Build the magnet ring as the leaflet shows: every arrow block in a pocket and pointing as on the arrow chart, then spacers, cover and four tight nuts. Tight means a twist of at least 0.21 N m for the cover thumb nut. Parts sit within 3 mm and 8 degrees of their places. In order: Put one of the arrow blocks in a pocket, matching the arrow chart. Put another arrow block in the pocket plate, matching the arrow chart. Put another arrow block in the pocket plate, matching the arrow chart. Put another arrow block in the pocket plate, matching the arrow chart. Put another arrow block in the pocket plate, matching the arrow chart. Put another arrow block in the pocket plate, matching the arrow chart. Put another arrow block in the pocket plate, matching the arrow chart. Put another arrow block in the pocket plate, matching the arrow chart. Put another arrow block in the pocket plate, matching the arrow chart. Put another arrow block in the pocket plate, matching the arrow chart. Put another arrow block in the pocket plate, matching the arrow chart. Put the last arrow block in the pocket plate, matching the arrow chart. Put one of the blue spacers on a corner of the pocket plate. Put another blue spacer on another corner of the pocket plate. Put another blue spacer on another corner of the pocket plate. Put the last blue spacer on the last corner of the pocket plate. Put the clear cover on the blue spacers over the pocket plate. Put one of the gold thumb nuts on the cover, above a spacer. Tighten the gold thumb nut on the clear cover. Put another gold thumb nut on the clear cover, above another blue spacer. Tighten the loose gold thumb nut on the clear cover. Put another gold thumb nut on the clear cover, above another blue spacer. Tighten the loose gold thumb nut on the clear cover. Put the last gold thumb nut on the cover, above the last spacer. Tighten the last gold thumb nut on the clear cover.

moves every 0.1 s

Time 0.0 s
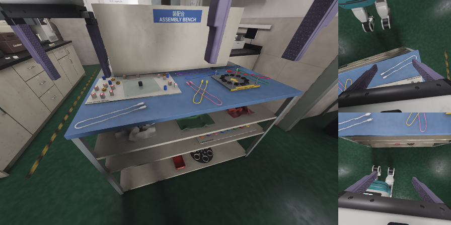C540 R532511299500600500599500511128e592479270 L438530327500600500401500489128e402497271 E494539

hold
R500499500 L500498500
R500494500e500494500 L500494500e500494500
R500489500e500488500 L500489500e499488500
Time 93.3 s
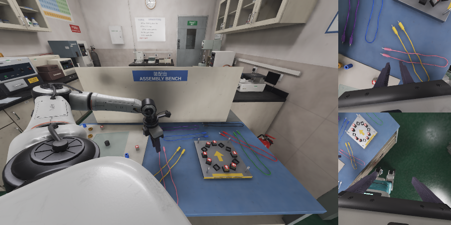C532 R577514234500600500559500419128e581481167 L479624356507600505557500418033e406536329 E554532

L440500510501475499500e466487460
L440500510501474499500e471487460
L439500511502474500500e476488461
L440500511502475500500e481490464
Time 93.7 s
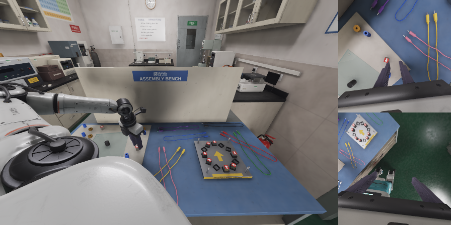C532 R577514234500600500559500419128e581481167 L452624361506599509584500446033e392531311 E554532

L440500510501475499500e485492467
L439499511502474500500e488494470
L439499511502474500500e491496474
L439500510502474500500e493497478
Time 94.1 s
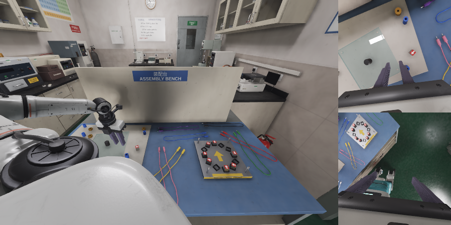C532 R577514234500600500559500419128e581481167 L425624365503599513599500483033e387528297 E554532

L439500510502475501500e495499483
L439500510502475501500e496500486
L438500510502474501500e497502490
L438499510502474501500
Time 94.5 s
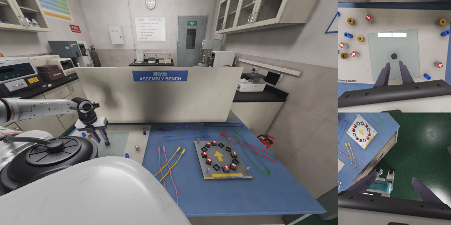C532 R577514234500600500559500419128e581481167 L398624370497599516597500522033e385529291 E554532

L438499510502474501500
L439499510502475502500
L441500509502475502500e501509509
L444501509502477502500
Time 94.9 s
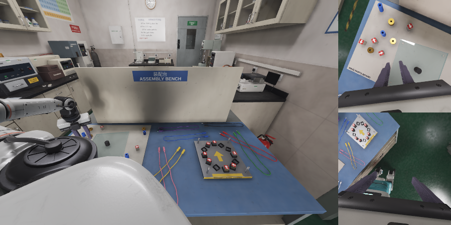C532 R577514234500600500559500419128e581481167 L370624374489598515581500558033e385531293 E554532

L455505507501481502500
L468509505501487502500
L483512503501493501500
L494512502
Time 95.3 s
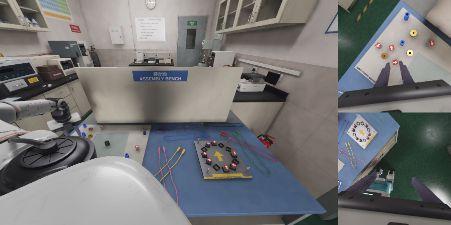C532 R577514234500600500559500419128e581481167 L355627376485598514567500574033e386536299 E554532

L499508501500500501500
hold
hold
hold
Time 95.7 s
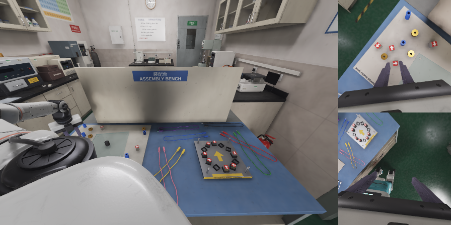C532 R577514234500600500559500419128e581481167 L355629376484598514567500574033e386537299 E554532

L500503501
L500507502
L501512502
L501515501
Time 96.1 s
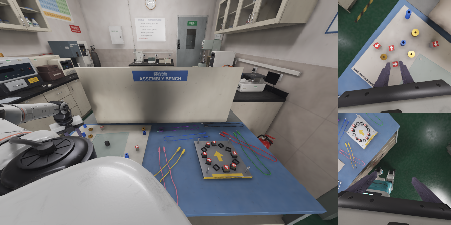C532 R577514234500600500559500419128e581481167 L355632376484598514567500574033e387538301 E554532

L500513501
L500508501
L500504500
hold
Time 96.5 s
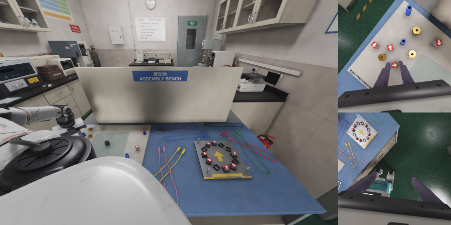C532 R577514234500600500559500419128e581481167 L355636377484598514567500574033e387540302 E554532

hold
L500500500500500500467
hold
hold
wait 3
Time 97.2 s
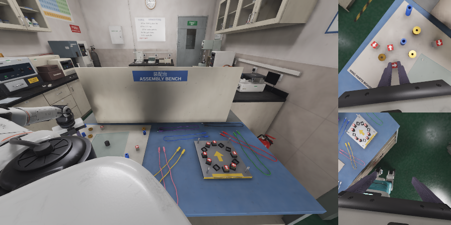C532 R577514234500600500559500419128e581481167 L355636377484598514567500574019e387540302 E554532

hold
hold
L500492500
L502482500e498492494
L508470499500502500500e496487490
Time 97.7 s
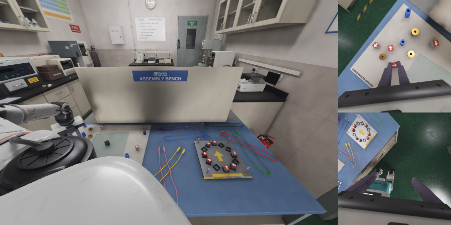C532 R577514234500600500559500419128e581481167 L356631377484598514567500574019e387538301 E554532

L517464499500503500500
L535472498500505500500
L551485498500509500500
L559495498500510499500e500488494
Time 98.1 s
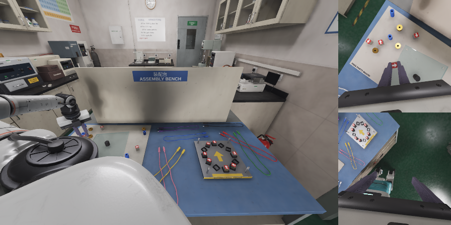C532 R577514234500600500559500419128e581481167 L373621376485598516575501567019e386529295 E554532

L562499497499510499500e501493498
L564500497499511499500e502494503
L564500497500511499500e503495507
L564501497500510499500e505497513
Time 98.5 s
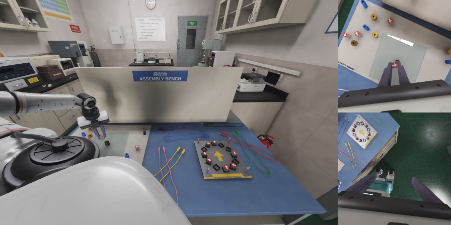C532 R577514234500600500559500419128e581481167 L401621375488598518584500554019e387526296 E554532

L564501497500510499500e506499516
L564500497500511499500e507502519
L563500497500511500500e510506525
L563500497499510500500e512509529
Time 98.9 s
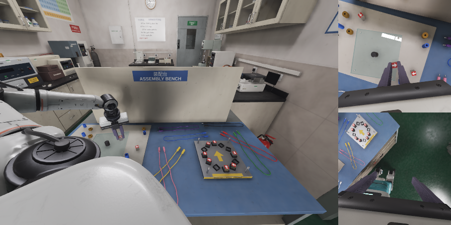C532 R577514234500600500559500419128e581481167 L426621374491598519591500541019e390526305 E554532

L563500497499510499500
L563500497500511499500
L563500497500511500500
L564500497500510500500
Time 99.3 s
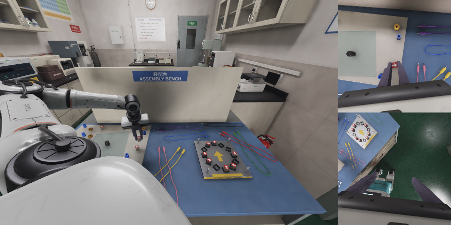C532 R577514234500600500559500419128e581481167 L458621372494598520597501524019e398531320 E554532

L564500497500510499500
L563500497500511499500
L563500497500511499500
L563500496500510499500
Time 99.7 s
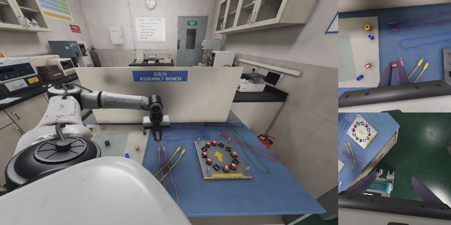C532 R577514234500600500559500419128e581481167 L486621371498598520600500508019e414540336 E554532

L563500497501510500500
L563500497501511500500
L564499496500511499500e553514520
L563499497500511499500e555509516
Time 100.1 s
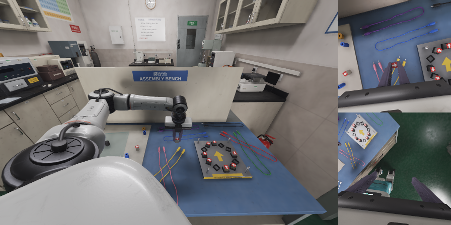C532 R577514234500600500559500419128e581481167 L510621369501598520600500494019e436548346 E554532

L563499497501511499500e555510511
L563500497501510499500e554511506
L563501496500510499500e557508502
L563500497500511499500
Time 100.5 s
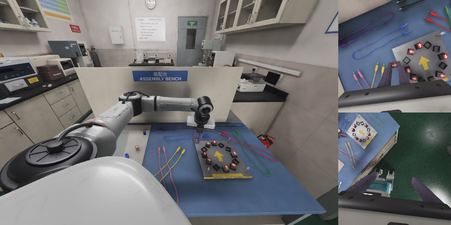C532 R577514234500600500559500419128e581481167 L539621368504598520598500478019e461552350 E554532

L563499497501511499500
L563500497501510499500
L563500497501510499500
L562500497501510499500
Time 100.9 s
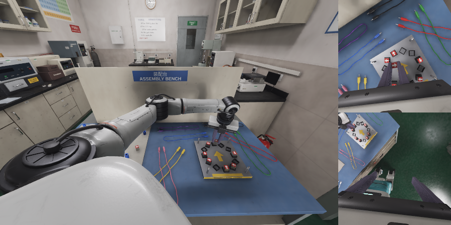C532 R577514234500600500559500419128e581481167 L570621366507598518592501461019e487553344 E554532

L559501497501510499500
L548505498501508499500
L534511500501506499500
L519514501
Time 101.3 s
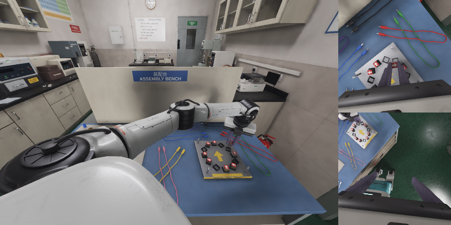C532 R577514234500600500559500419128e580481167 L587623365509598518588501452019e510552331 E554532

L506514502
L500509502
hold
hold
hold
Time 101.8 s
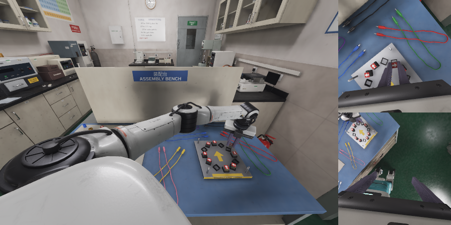C532 R577514234500600500559500419128e581481167 L589627365510598518587500451019e512554329 E554532

L500504501
L500507502
L500509502
L499509502
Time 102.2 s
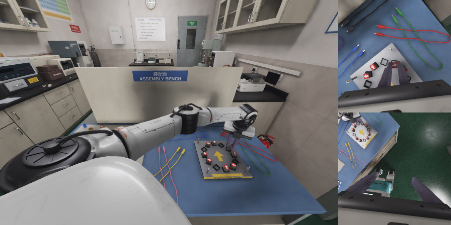C532 R577514234500600500559500419128e581481167 L589630366510598518587500451019e512555328 E554532

L499509501
L500508500
L501507500
L500506500
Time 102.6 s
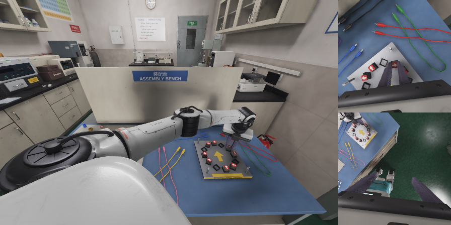C532 R577514234500600500559500419128e581481167 L589634366510598518587500451019e513557327 E554532

L500503500
hold
hold
L500501500500500500514
L500501500500500500508
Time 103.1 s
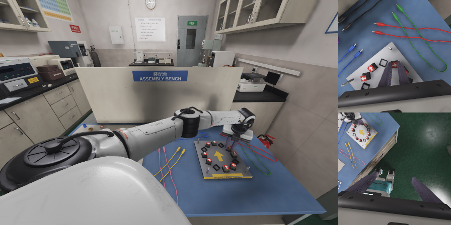C532 R577514234500600500559500419128e581481167 L589634366510598518587500451019e513557326 E554532

hold
L500500500
hold
hold
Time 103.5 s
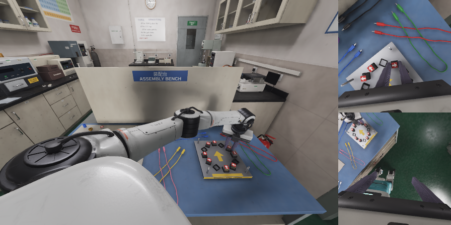C532 R577514234500600500559500419128e581481167 L589635366510598518587500451027e513557326 E554532

L500499500
L500493500
L499485501500501500506
L492478501
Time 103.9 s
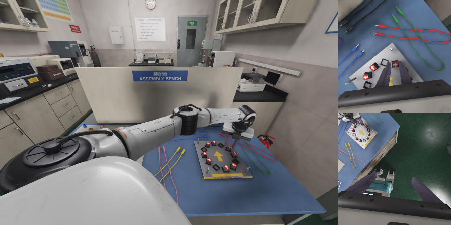C532 R577514234500600500559500419128e581481167 L588630366510598518587500451027e512556328 E554532

L483476500499502500500
L468484501499504500500
L455494501499506500500
L445500501499506500500
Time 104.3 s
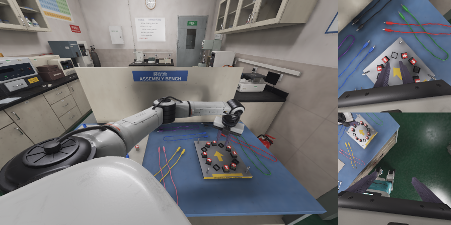C532 R577514234500600500559500419128e581481167 L573624367512598518583500445033e494554341 E554532

L441501500499507500500
L440501500499507501500
L440501501499507501500
L440501501499508501500
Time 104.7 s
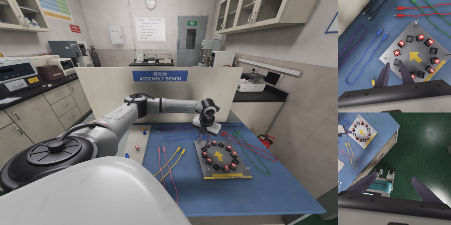C532 R577514234500600500559500419128e581481167 L547624367514598517577500436033e466554349 E554532

L440501501499508501500
L440501501499507501500
L440501500499507501500
L440500500499507500500
